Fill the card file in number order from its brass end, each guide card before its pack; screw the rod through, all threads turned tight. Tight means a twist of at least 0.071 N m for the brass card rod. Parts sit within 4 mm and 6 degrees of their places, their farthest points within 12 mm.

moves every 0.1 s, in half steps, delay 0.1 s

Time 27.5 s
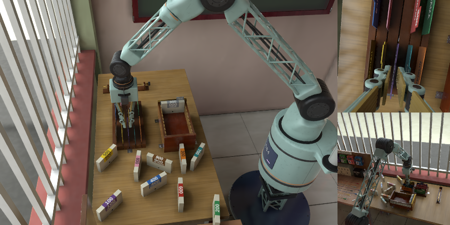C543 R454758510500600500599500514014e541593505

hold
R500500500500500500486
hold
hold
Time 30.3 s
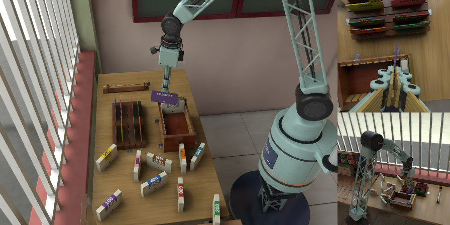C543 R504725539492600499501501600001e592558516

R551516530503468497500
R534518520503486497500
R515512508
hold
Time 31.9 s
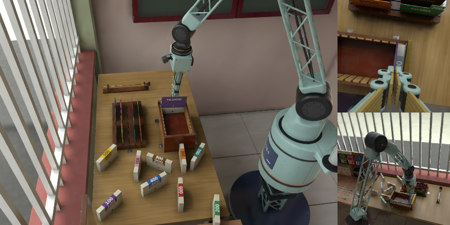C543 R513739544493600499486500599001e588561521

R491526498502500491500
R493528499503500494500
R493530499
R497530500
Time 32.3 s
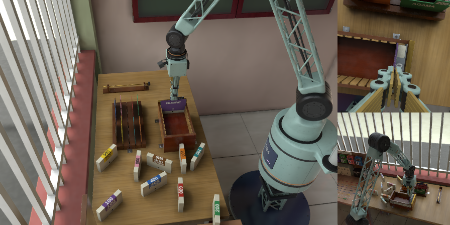C543 R511744544499600500486500599001e580565522

R499522499500500500500
R499512499
R499508499
hold
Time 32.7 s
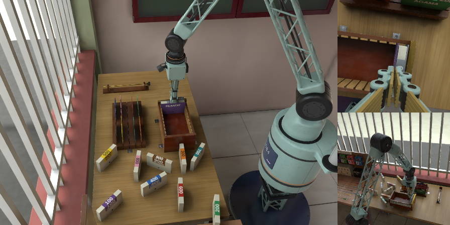C543 R511749544500600500486500599001e576568523

hold
R500498500500500500540
R500498500500500500540
R500498500500500500540
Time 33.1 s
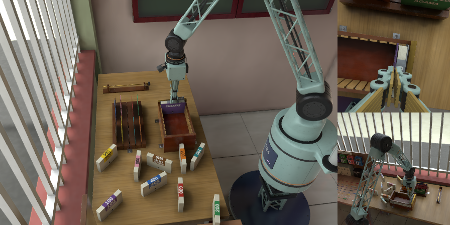C543 R511749543500600500486500599002e576568523

R500494500500500500540
R500480500500500500540
R499464499500500500540
R494452486500500500540
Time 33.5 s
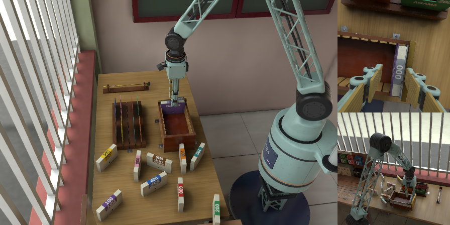C543 R511746543500600500486500599059e578567523

R484448467500502500540
R470470435500506500540
R456496412499510499540
R448510399499514499528
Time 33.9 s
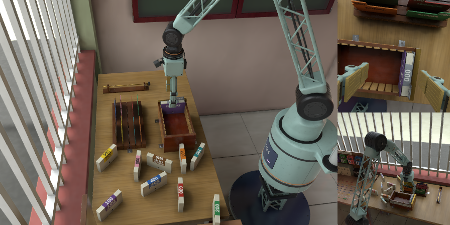C543 R506737533499600500489499599117e582563517

R449510398497518500500
R448510396499518501500
R448512396497518500500
R448512396496520502500
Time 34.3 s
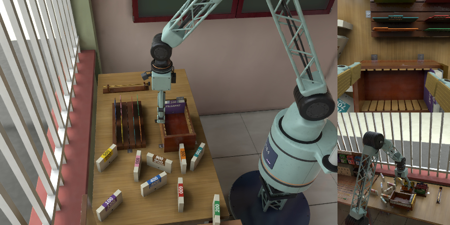C543 R494739511500600502502498600137e574567505

R448514396496520502500
R448512396496518502500
R448512396497518503500
R448512396496520504500
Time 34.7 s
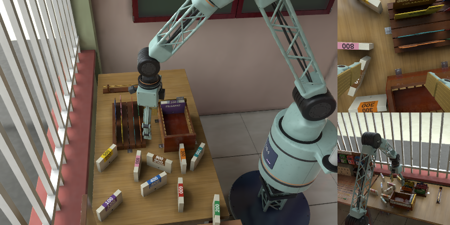C543 R483742489501600502517498599137e566572493

R449512395494520503500
R448512396496520502500
R448512396496520502500
R447512398497518503500
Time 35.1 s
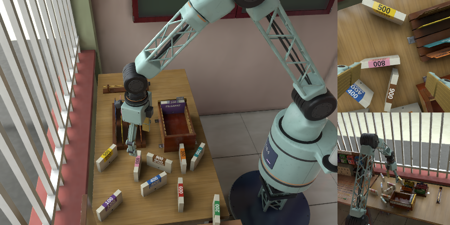C543 R472744466501600502532498595137e558579481

R448512399497518503500
R448514396494518503500
R449512398494520503500
R448512399497520503500
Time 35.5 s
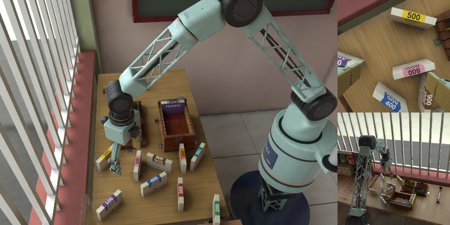C543 R461746444501600501546499589137e550588469

R448514399497518503500
R450520403497516503500
R456524412496516504500
R461536424496512504500
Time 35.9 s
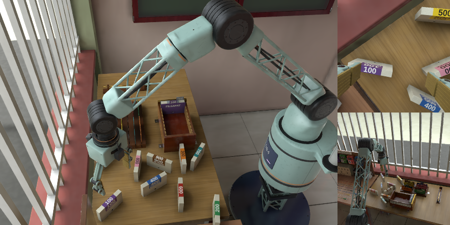C543 R450749422501600502558498582137e543599456

R469546439497506503500
R480548466
R492542488
R499520499496500504500
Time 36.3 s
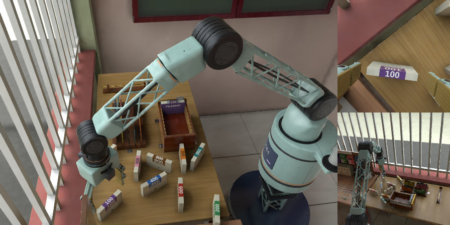C543 R444759411501600502561498579137e536610448

R499506501
R500500503
hold
hold
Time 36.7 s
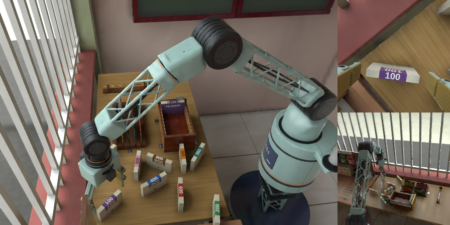C543 R444760411499600500562500579137e536611448

hold
R500512500
R500524500
R499530499
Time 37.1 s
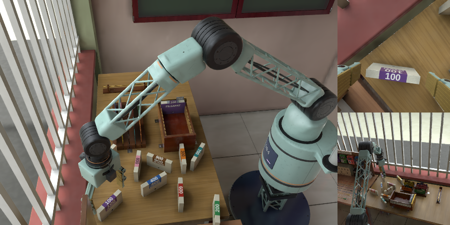C543 R444762411499600500561500579137e536611448

R501524499
R501516499
R500506500
hold
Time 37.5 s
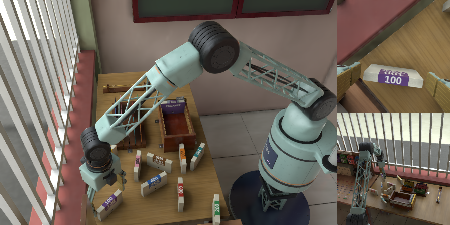C543 R444766411499600500561500579137e534614447

hold
R500500500500500500479
hold
hold
hold
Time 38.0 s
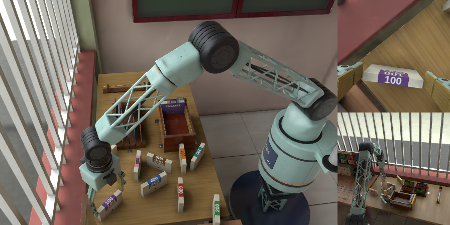C543 R444766411499600500561500579123e534614447

hold
hold
R500496500
R501478501
R503456506
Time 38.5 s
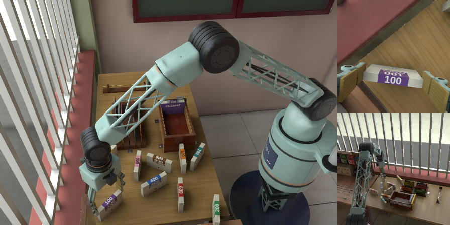C543 R444766411499600500561500579120e534614447

R509432517500498500500
R517418532500492497500
R530418554500478497500
R538432572501464499500
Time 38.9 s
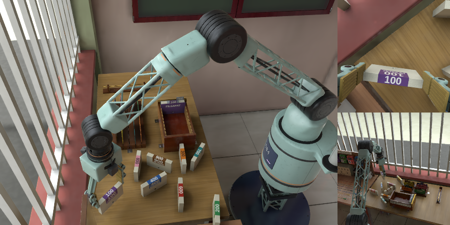C543 R446753415499600500559501581120e540605451

R547452588503452497500
R552466598504444496500
R555480603504442496500
R558486606506440497500
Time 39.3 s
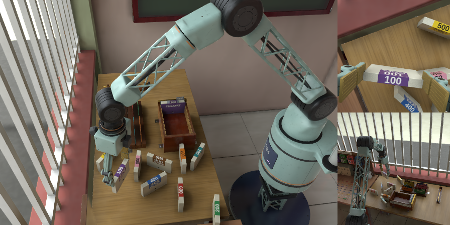C543 R456742433498600500528501596120e550590462

R556488608506438497500
R556488608506440497500
R556490608506440497500
R558490606507438498500
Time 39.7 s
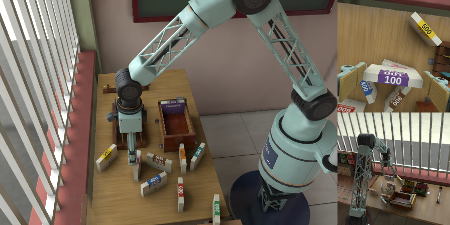C543 R468739456498600500482499598120e559579475

R558488606506438500500
R558488606506440500500
R556488608504440498500
R555490606506440497500
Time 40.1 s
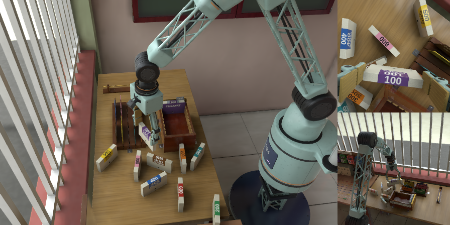C543 R481736479495600501439496579120e569570487

R555488606507440498500
R555488603506442500500
R553490599506444500500
R549492595503446500500
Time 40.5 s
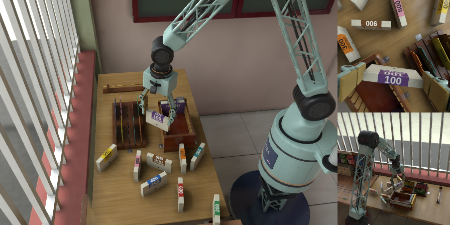C543 R495733504494600500408494539120e582562502

R549492592504448498500
R549492592504450498500
R548498590504456498500
R545510587504466498500
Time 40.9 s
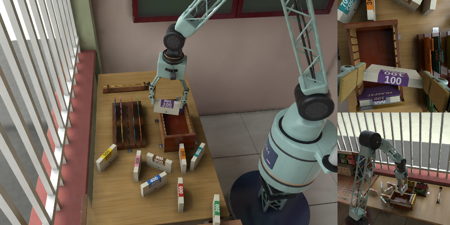C543 R504732522493600498400493504120e588560510

R536520570503478500500
R522528541504490498500
R508528518
hold
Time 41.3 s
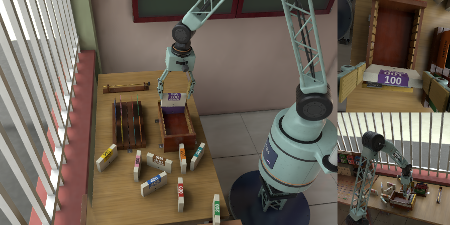C543 R512736536492600497401492486120e590560518

R500504503
R500500500
hold
hold
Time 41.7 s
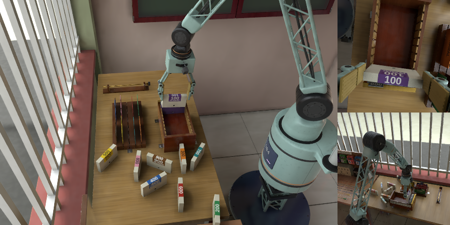C543 R512738537493600499401493486120e588560518

R499512504
R500526508
R502534507
R504530504
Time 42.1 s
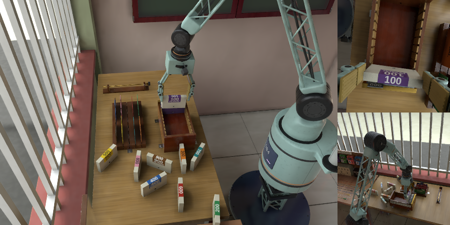C543 R512742538494600498401494486120e584563520

R500526503500500497500
R497522503501500493500
R493524502502500491500
R493530499503500494500
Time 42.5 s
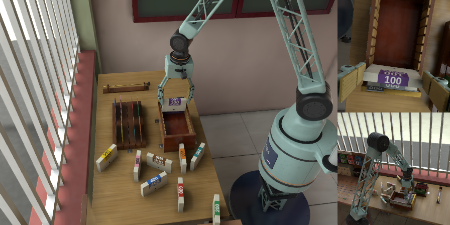C543 R512746539497600498401496486120e580565521

R496530499501500499500
R500528500
R500522500
R500514500
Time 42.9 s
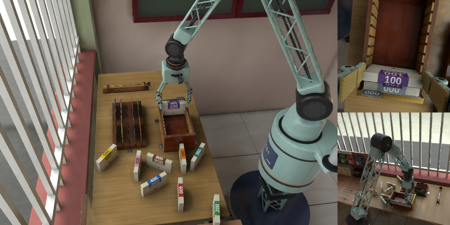C543 R511753539500600499401500486120e573569522

hold
hold
hold
R500500500500500500511
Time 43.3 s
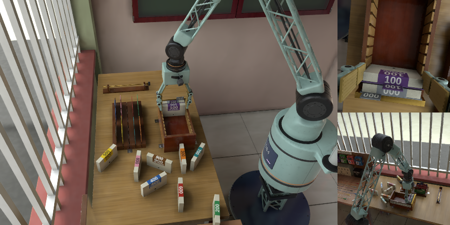C543 R511755539500600499401500486120e572570522

hold
hold
hold
hold
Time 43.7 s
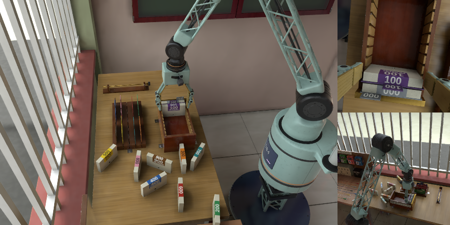C543 R511755539500600499401500486131e572570522

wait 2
R500496500
R500486500
R500454500
R500430500
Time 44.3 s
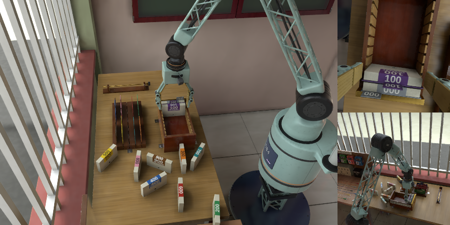C543 R511753539500600499401500486131e573570522

R500446500
hold
hold
R500500500
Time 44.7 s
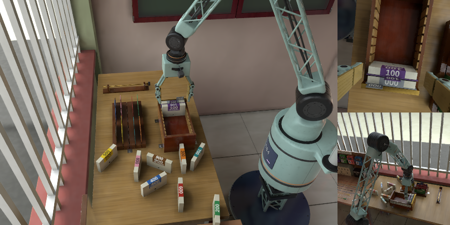C543 R511744539500600499401500486131e580565520

R499496501500500500460
R490486505500502500460
R478476510500510500460
R464480516499534499500
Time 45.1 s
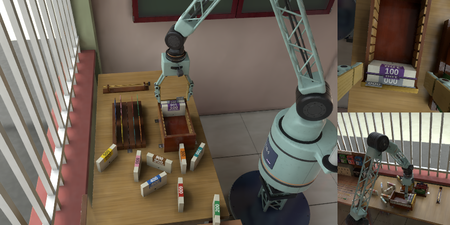C543 R510742539500600499401499487127e580565520

R456494522499560499460
R454502524500576500460
R458504519501580501460
R460506518501580501460
